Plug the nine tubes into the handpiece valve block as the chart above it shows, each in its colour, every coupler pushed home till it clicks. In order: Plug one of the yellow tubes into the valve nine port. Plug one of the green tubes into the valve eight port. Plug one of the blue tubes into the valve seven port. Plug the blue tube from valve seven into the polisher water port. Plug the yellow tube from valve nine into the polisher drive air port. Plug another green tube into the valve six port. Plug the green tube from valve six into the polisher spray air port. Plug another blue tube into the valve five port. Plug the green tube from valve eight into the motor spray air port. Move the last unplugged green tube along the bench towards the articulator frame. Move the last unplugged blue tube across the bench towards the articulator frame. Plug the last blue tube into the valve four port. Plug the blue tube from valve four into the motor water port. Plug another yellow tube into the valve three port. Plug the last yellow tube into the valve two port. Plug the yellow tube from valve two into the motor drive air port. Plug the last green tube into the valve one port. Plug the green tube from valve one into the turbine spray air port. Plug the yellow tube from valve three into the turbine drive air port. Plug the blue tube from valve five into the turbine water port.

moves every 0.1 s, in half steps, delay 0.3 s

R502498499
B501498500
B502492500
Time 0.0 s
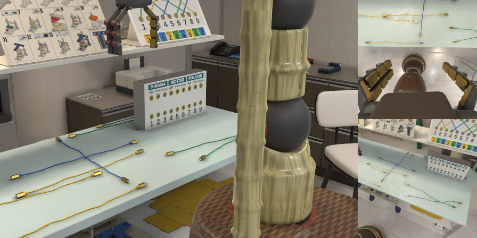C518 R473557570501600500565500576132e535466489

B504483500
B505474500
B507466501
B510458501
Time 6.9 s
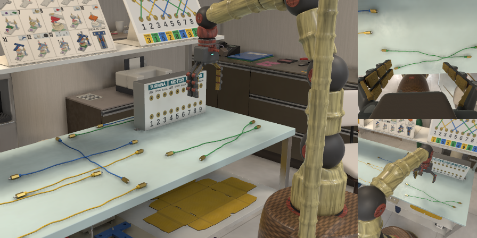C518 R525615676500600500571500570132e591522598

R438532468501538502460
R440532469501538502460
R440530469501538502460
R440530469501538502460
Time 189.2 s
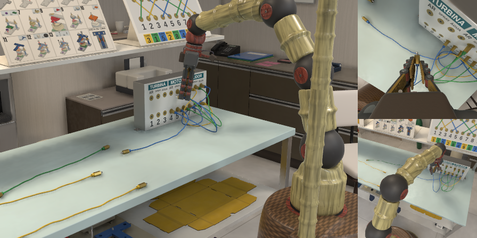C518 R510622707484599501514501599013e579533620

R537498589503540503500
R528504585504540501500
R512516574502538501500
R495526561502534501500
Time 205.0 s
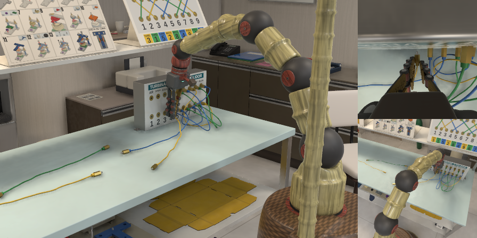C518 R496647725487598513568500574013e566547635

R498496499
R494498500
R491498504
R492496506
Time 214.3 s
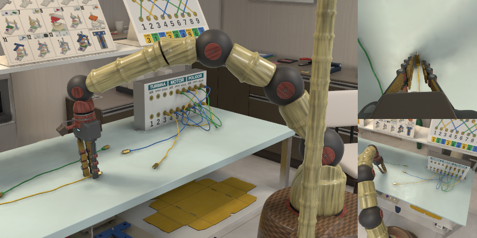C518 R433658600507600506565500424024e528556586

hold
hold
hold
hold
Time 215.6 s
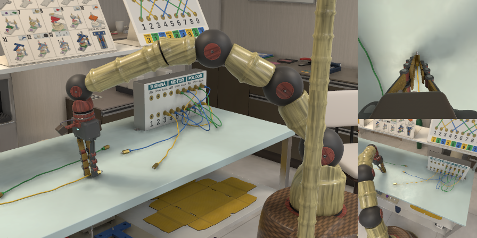C518 R433657600508600506565500424013e528556585

R551466585502468499500
R557468593502462499500
R558468597502460499500
R558468597502462499500
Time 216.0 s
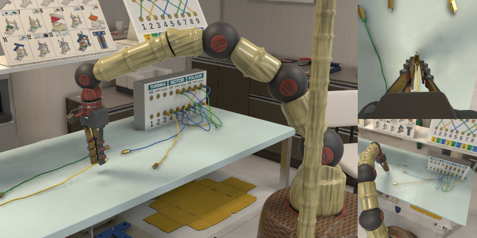C518 R440649613506599508578500437013e536549590

R556466597505462497500
R558464595505462497500
R557460595504460499500
R557458595502460499500
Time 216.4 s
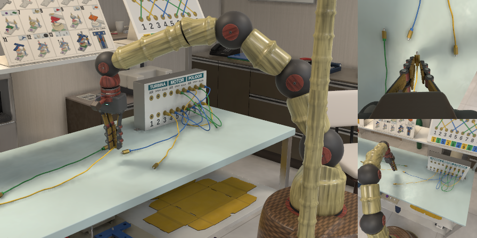C518 R451644631505599510591500458013e543544595

R557458595502462499500
R557460595502462499500
R557458595504462499500
R557458595504460499500
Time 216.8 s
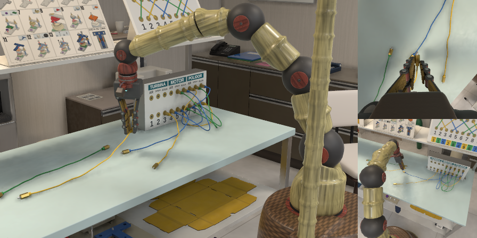C518 R462637650502599513599500485013e552539601

R557468593504460499500
R555482594504462501500
R555500594504462501500
R557516595504462501500
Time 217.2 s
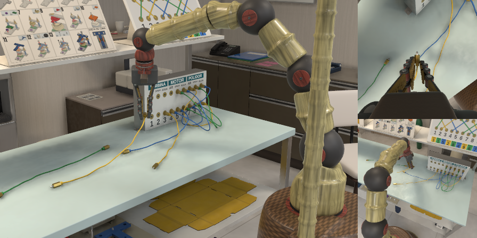C518 R474629672498599514599500517013e562535607

R557528593504460499500
R555534592504460499500
R549538591502462501500
R542542589502462501500
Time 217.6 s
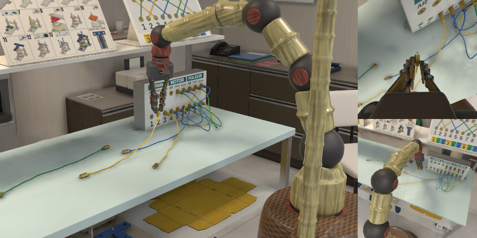C518 R485632692493599514590500543013e567536614

R524544577504464501500
R504544566504470501500
R487536546504478501500
R479526531502486501500
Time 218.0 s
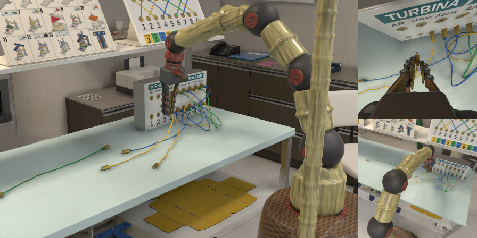C518 R493641710489599513575500566013e567541625

R481510515
R490502507501498502500
hold
hold
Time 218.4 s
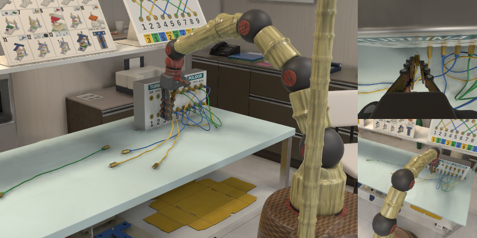C518 R490647717488599512568500574013e564546631

hold
hold
hold
hold
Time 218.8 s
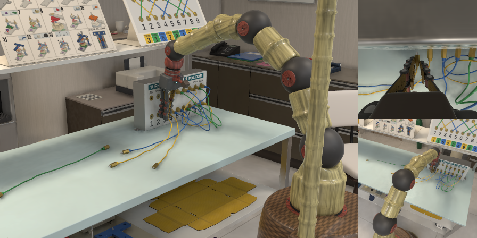C518 R489647718486598512567500574013e563547632

R501496498
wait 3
R498498499
R495498503
R493498504500498500500
R492496506
R495488505
R495480505
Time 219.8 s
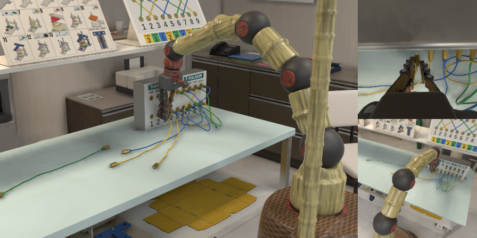C518 R489647718487598512567500574013e563547633

R492480506
R490484507
R489490509
R489492509
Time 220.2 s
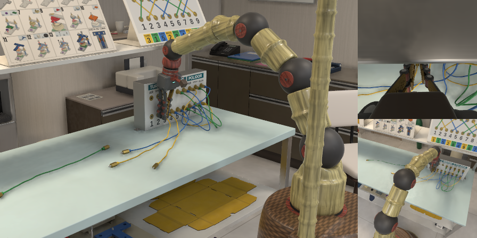C518 R488647719487599511567500574013e562549634

R489494509
R490496507
R495496505
R492496506
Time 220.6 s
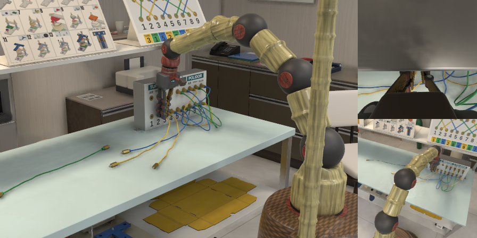C518 R487646720488599511567500574013e560550635

hold
R490496507
R489494509
hold
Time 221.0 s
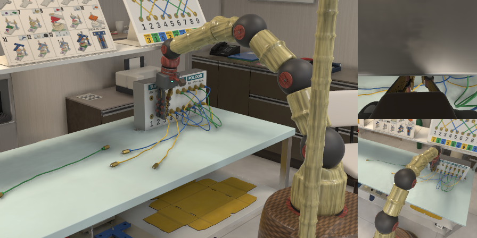C518 R486647720487599511567500574013e560550635

hold
R495494503
R501496496
R504496495
